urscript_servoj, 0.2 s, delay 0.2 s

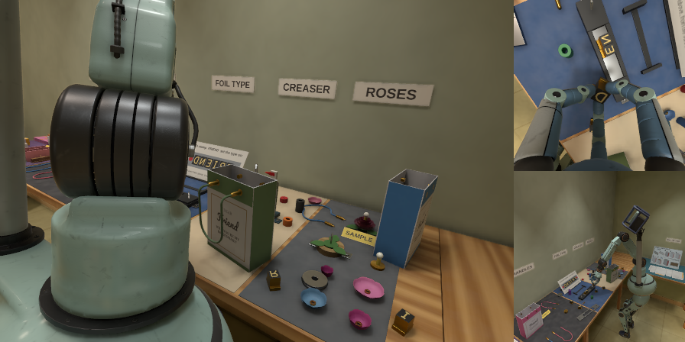R joints -49 26 114 -21 16 120, 334 399 121, 22 24 -95, 61 -79 -6, 19, tips 0 -15 145, 18 9 145, -17 8 146. Torso joints 279. Base. Camera -203 -272 396, 82 49 -31, 53 -85 5
servoj([-0.8517, 0.4602, 1.9923, -0.3696, 0.2841, 2.0876])
rq_move(220)
set_thumb([0.000, -0.015, 0.145])
set_index([0.018, 0.009, 0.145])
set_middle([-0.017, 0.008, 0.146])
set_torso([0.279])
set_base([0.000, 0.000, 0.0000])

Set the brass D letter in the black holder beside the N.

servoj([-0.8792, 0.6536, 1.6036, -0.1846, 0.5538, 2.3840])
rq_move(246)
set_thumb([0.000, -0.007, 0.141])
set_index([0.002, 0.005, 0.138])
set_middle([0.002, 0.002, 0.137])
